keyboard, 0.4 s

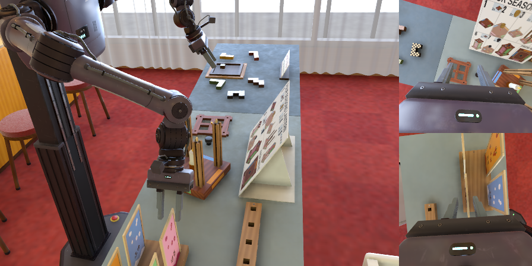R -118 683 685, -10 90 -43, -98 0 21, 35. L 22 560 1411, 50 87 -2, -3 0 -100, 58. Base. Camera 1694, -3 54 84, 100 6 0

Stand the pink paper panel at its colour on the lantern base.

R> a2 f27 s13
